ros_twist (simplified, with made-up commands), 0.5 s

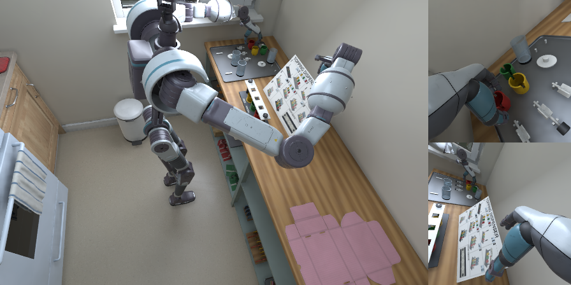R 724 -194 1230, 1 -1 -100, 64 77 0, 119, tips 21 -14 152, 30 130 154, 6 130 155. L 789 601 909, 0 0 -100, -95 32 0, 61, tips 21 -17 153, 30 -99 154, 5 -99 155. Base. Camera -134 -870 2012, 24 51 -83, 94 -34 7

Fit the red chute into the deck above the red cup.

right_twist: {linear: {x: 0.000, y: 0.000, z: 0.000}, angular: {x: 0.00, y: 0.00, z: 0.00}}
right_gripper: {position: 0.119}
right_thumb: {thumb_x: 0.000, thumb_y: 0.000, thumb_z: 0.000}
right_index: {index_x: 0.000, index_y: 0.000, index_z: 0.000}
right_middle: {middle_x: 0.000, middle_y: 0.000, middle_z: 0.000}
left_twist: {linear: {x: 0.000, y: 0.001, z: -0.024}, angular: {x: 0.00, y: 0.00, z: 0.00}}
left_gripper: {position: 0.061}
left_thumb: {thumb_x: 0.000, thumb_y: -0.003, thumb_z: 0.000}
left_index: {index_x: 0.000, index_y: 0.002, index_z: 0.000}
left_middle: {middle_x: 0.000, middle_y: 0.000, middle_z: 0.000}
cmd_vel: {linear: {x: 0.000, y: 0.000}, angular: {z: 0.000}}
